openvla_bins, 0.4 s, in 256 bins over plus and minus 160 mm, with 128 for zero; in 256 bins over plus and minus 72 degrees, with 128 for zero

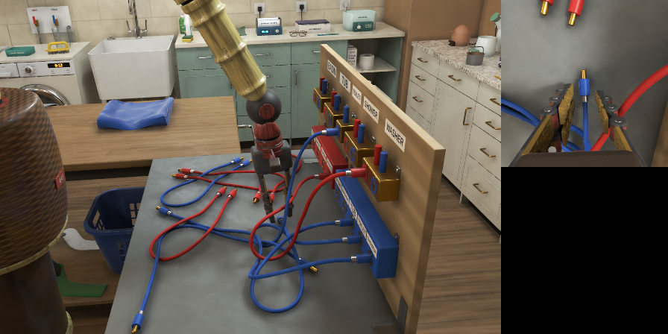R 74 110 1173, 16 89 42, 98 -19 5, 34. Base. Camera 664, -4 -90 -44

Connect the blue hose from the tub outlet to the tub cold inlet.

130 138 133 128 128 128 66 128 128 128
